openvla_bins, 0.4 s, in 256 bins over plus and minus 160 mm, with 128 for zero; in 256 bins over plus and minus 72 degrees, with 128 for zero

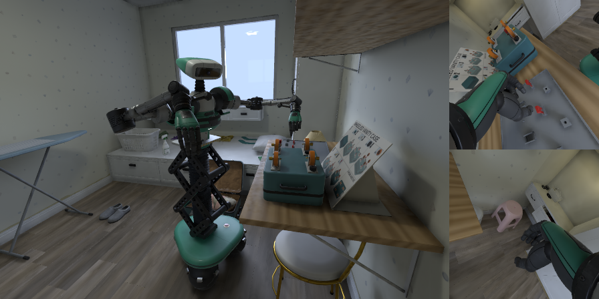R -104 -2 744, 5 95 30, 34 27 -90, 42, tips 15 18 125, 21 75 125, 4 76 125, -12 76 122, -28 78 109. L 419 -99 1350, 4 96 29, 33 -28 90, 19, tips 15 -23 124, 15 -71 125, 6 -44 74, -10 -41 66, -22 -39 60. Base. Camera 1336, -4 -95 -30

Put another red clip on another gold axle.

128 128 128 128 128 128 112 128 128 128 128 128 128 128 128 128 128 128 128 128 128 128 159 131 196 129 129 128 50 128 128 128 128 128 128 128 128 128 128 128 128 128 128 128 128 128 128
